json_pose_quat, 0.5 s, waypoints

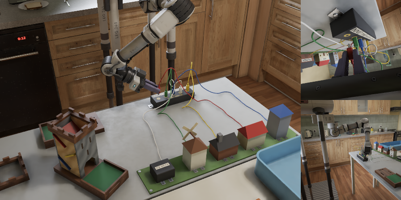R 563 -115 86, 29 80 -52, -93 37 4, 12. Base. Camera 1677 -572 843, -77 30 -56, 37 93 -2
{"arm": {"position": [0.563, -0.115, 0.086], "rotation": [0.395, -0.484, 0.726, 0.288], "gripper": 0.012}, "base": [0.000, 0.000, 0.000]}

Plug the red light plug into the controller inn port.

{"arm": {"position": [0.560, -0.117, 0.078], "rotation": [0.420, -0.498, 0.696, 0.300], "gripper": 0.000}}
